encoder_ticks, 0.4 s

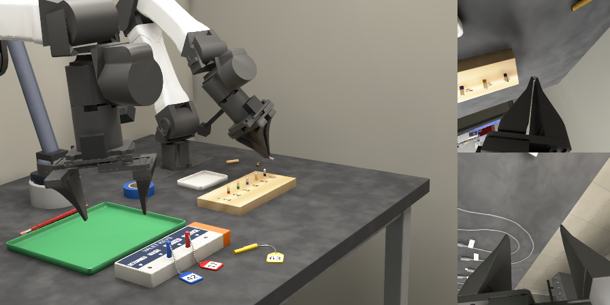R joints -2 27 62 85 91 51, 444 -286 157, 11 -3 -99, 80 60 7, 75. L joints 15 -31 149 32 118 -6, 278 329 57, 55 34 -76, 9 89 45, 4. Camera 1117 -959 495, -56 78 -27, 81 58 -3
2020,2356,2754,3011,3087,2628,75,2217,1691,3742,2412,3389,1978,4

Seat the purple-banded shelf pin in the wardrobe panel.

2020,2356,2754,3011,3087,2628,75,2285,1703,3736,2425,3415,1943,0
